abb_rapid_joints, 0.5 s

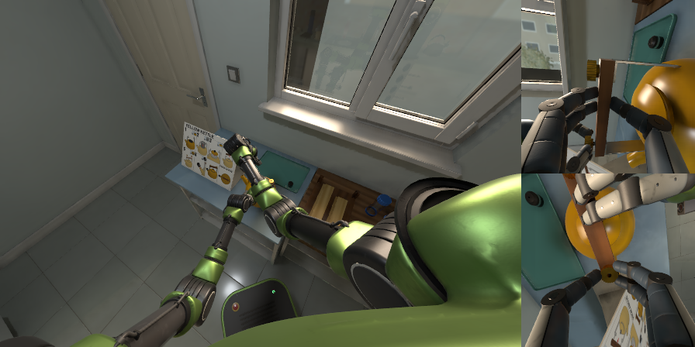R joints -13 32 74 -38 -93 -112, 668 -152 204, -1 0 -100, -48 88 1, 15, tips 0 -17 145, 12 15 146, -12 15 146. L joints -35 12 77 13 -49 -19, 596 -202 170, 65 -75 -14, -9 10 -99, 11, tips 0 8 141, 12 -20 146, -12 -20 146. Torso joints 707. Base. Head -18 52. Camera 103 -23 926, 58 -19 -79, -31 -95 0
T_ROB_R: MoveAbsJ [-13.3,32.1,73.6,-38.2,-93.1,-112.0], vmax, fine, tool0;
T_ROB_R: g_MoveTo 14.8;
T_ROB_R: Set_thumb [0.0,-16.8,144.7];
T_ROB_R: Set_index [11.5,15.1,145.9];
T_ROB_R: Set_middle [-11.5,15.1,146.0];
T_ROB_L: MoveAbsJ [-34.9,12.4,77.2,12.6,-49.1,-19.0], vmax, fine, tool0;
T_ROB_L: g_MoveTo 10.9;
T_ROB_L: Set_thumb [0.0,8.2,140.7];
T_ROB_L: Set_index [11.5,-19.8,145.6];
T_ROB_L: Set_middle [-11.5,-19.8,145.9];
Set_torso [707.2];
Set_base [0.0,0.0,0.0];
Set_head [-18.1,52.5];

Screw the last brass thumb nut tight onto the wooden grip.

T_ROB_R: MoveAbsJ [-12.8,29.8,77.5,-34.8,-86.7,-122.9], vmax, fine, tool0;
T_ROB_R: g_MoveTo 18.4;
T_ROB_R: Set_thumb [0.0,-18.4,144.7];
T_ROB_R: Set_index [11.5,16.9,146.1];
T_ROB_R: Set_middle [-11.5,16.8,146.1];
T_ROB_L: MoveAbsJ [-34.8,12.5,76.3,12.4,-49.6,-19.0], vmax, fine, tool0;
T_ROB_L: g_MoveTo 0.0;
T_ROB_L: Set_thumb [0.0,-5.8,133.7];
T_ROB_L: Set_index [11.5,3.2,136.6];
T_ROB_L: Set_middle [-11.5,3.7,136.4];
Set_base [-0.1,-0.1,0.0];
